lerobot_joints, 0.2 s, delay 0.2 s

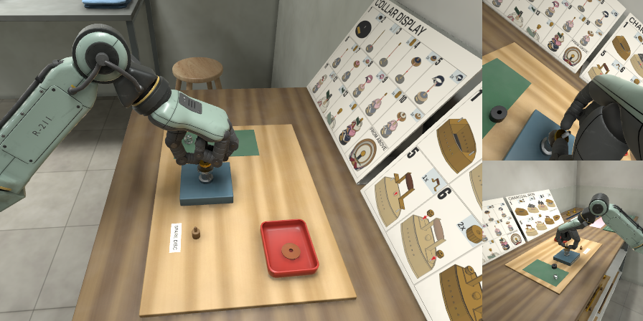R joints -13 39 90 -16 -92 19, 773 123 70, 5 -1 -100, 98 -20 5, 8, tips 23 36 129, 24 71 131, 8 54 75, -14 51 67. Torso joints 490. Camera 686 -341 480, 24 72 -65, 96 -30 3
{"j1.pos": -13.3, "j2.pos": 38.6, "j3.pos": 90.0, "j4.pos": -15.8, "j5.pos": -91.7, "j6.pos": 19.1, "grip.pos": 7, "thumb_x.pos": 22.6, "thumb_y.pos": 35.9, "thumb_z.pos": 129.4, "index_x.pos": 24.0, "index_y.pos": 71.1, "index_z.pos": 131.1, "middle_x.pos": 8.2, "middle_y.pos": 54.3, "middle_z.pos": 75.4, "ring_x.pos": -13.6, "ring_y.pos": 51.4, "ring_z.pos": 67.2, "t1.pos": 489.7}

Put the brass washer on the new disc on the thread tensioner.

{"j1.pos": -13.3, "j2.pos": 38.0, "j3.pos": 89.8, "j4.pos": -15.8, "j5.pos": -90.7, "j6.pos": 19.4, "grip.pos": 0, "thumb_x.pos": 23.0, "thumb_y.pos": 41.0, "thumb_z.pos": 127.1, "index_x.pos": 25.1, "index_y.pos": 65.5, "index_z.pos": 128.3, "middle_x.pos": 8.2, "middle_y.pos": 53.4, "middle_z.pos": 76.0, "ring_x.pos": -13.5, "ring_y.pos": 50.6, "ring_z.pos": 67.8, "t1.pos": 489.7}
